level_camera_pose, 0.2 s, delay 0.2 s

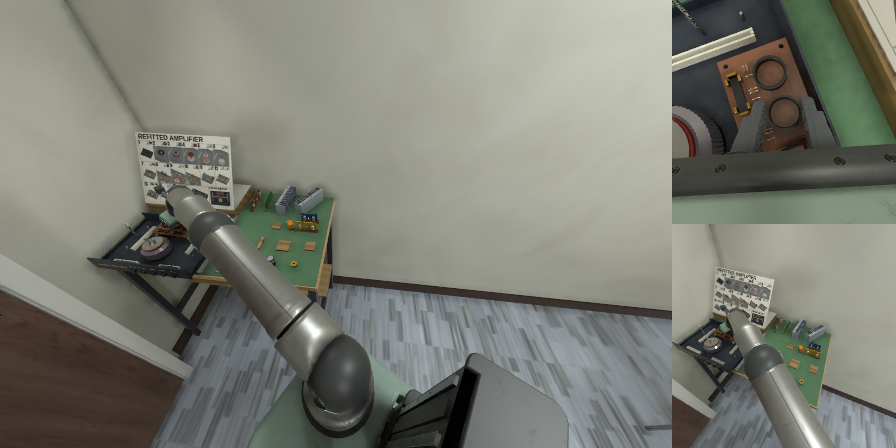R -647 632 650, -58 78 24, 40 1 92, 34. Camera 688, 0 70 71, 100 0 0
R338658413442578524540501592034

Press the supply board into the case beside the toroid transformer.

R338662413442578524540501592000
